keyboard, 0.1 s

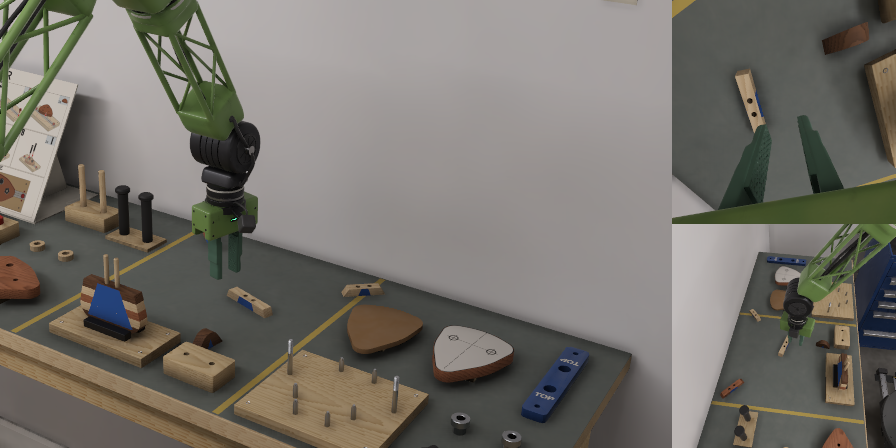R -158 810 1578, 0 100 -1, -68 -1 -73, 32. Base. Camera 883, 2 41 91, 100 -4 0

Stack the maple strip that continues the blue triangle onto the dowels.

> d11 f12 w7 e1
